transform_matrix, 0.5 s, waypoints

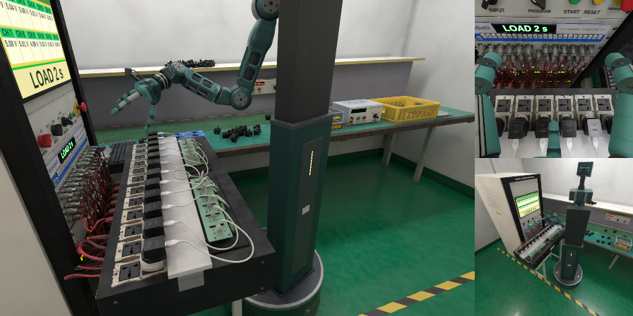R 282 501 314, 29 69 -67, 69 -63 -35, 148, tips 0 -85 153, 72 42 152, -73 42 153. Base. Camera -684 745 540, 72 -56 -41, -62 -79 -2
matrix: 0.659 0.694 0.289 0.282 0.363 -0.631 0.685 0.501 0.658 -0.347 -0.668 0.314; gripper: 0.148; thumb: 0.000 -0.085 0.153; index: 0.072 0.042 0.152; middle: -0.073 0.042 0.153
base: 0.000 0.000 0.000

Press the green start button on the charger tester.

done
